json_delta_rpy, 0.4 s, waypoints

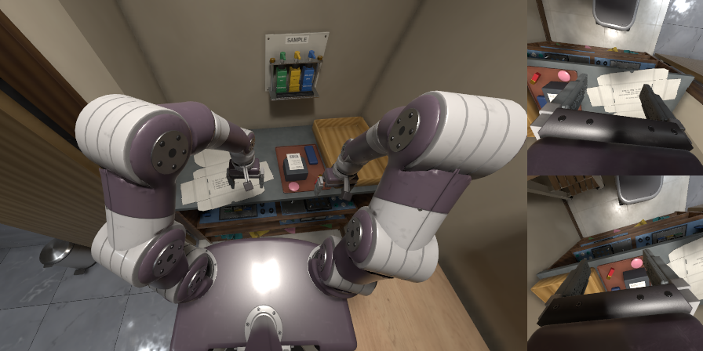R 315 -264 1124, 0 0 -100, 0 100 0, 94. L 341 47 1150, 0 0 -100, 0 100 0, 94. Base. Camera 3 -8 1707, 56 -1 -83, -2 -100 0

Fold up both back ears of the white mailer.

{"right": {"position": {"x": 8.7, "y": 4.7, "z": -1.5}, "rotation": {"roll": -0.3, "pitch": 0.5, "yaw": 0.0}}, "left": {"position": {"x": 8.9, "y": 4.8, "z": -3.0}, "rotation": {"roll": -0.3, "pitch": 0.5, "yaw": 0.0}}, "base": {"forward": 72.5, "left": 41.5, "turn_left": 3.4}}
